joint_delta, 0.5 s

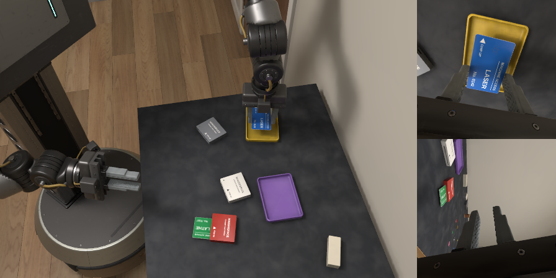R joints 2 26 -60 123 36 -17 75, 451 -65 133, 89 45 0, -15 31 94, 22. L joints 93 33 -122 85 -60 5 84, 563 316 51, 0 0 -100, 85 53 0, 53. Torso joints 765. Camera 894 -314 955, -37 44 -82, 80 60 -4

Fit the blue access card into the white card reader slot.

R511492502485495499508500 L543442510601540488360495 T502
